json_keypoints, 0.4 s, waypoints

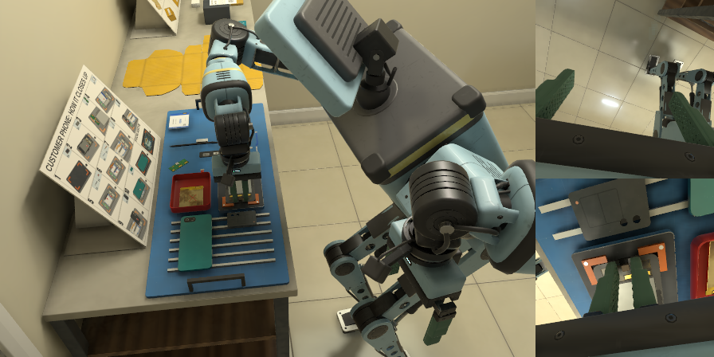R 438 -74 857, -1 0 -100, 98 -18 -1, 15. L 279 425 1067, 0 0 -100, 0 -100 0, 110. Base. Camera 558 736 1662, -17 -72 -68, -96 27 -4
{"right": {"points": [439.3, -73.3, 977.2, 421.2, -70.4, 857.3, 455.7, -76.9, 857.1]}, "left": {"points": [278.8, 425.3, 1186.7, 278.8, 360.3, 1066.7, 278.8, 490.3, 1066.7]}, "base": [0.0, 0.0, 0.000]}

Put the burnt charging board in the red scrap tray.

{"right": {"points": [439.1, -73.1, 975.2, 428.5, -71.8, 855.3, 448.4, -75.5, 855.2]}, "left": {"points": [278.9, 425.3, 1186.6, 278.8, 360.4, 1066.6, 278.9, 490.4, 1066.7]}, "base": [0.0, -0.2, 0.000]}
